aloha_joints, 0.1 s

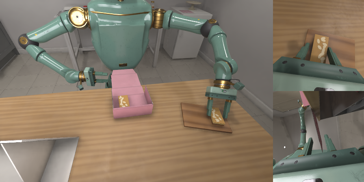R joints 38 73 -81 124 3 38 -77, 319 -124 -2, 21 98 -1, 0 -1 -100, 40. L joints 106 52 -112 73 -92 39 -10, 705 361 27, 59 -21 -78, -33 -94 0, 60. Torso joints 233. Base. Camera 996 -90 491, -72 17 -67, 19 98 5
[1.850, 0.907, -1.950, 1.278, -1.607, 0.679, -0.171, 0.55, 0.655, 1.271, -1.407, 2.158, 0.049, 0.672, -1.339, 0.36, 0.233, 0.000, 0.000, 0.000]

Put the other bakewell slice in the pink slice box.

[1.851, 0.906, -1.950, 1.276, -1.606, 0.681, -0.173, 0.38, 0.655, 1.271, -1.407, 2.158, 0.049, 0.672, -1.339, 0.36, 0.233, 0.000, 0.000, 0.000]
